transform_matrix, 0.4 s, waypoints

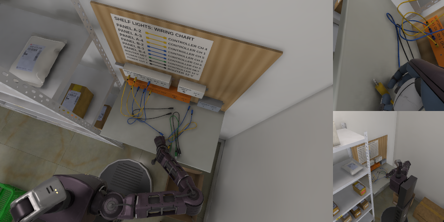R 408 -235 857, 19 -18 -97, 67 74 0, 4, tips 15 27 89, 15 52 90, 5 36 61, -8 34 54, -18 33 49. Base. Camera 250 -314 1977, 31 10 -94, 31 -95 1
matrix: -0.715 0.672 0.192 0.408 0.648 0.740 -0.177 -0.235 -0.261 -0.002 -0.965 0.857; gripper: 0.004; thumb: 0.015 0.027 0.089; index: 0.015 0.052 0.090; middle: 0.005 0.036 0.061; ring: -0.008 0.034 0.054; little: -0.018 0.033 0.049
base: 0.000 0.000 0.000

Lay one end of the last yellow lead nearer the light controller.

matrix: -0.715 0.672 0.193 0.408 0.648 0.741 -0.177 -0.235 -0.262 -0.001 -0.965 0.846; gripper: 0.008; thumb: 0.015 0.024 0.090; index: 0.015 0.054 0.091; middle: 0.006 0.036 0.061; ring: -0.008 0.034 0.055; little: -0.018 0.033 0.050
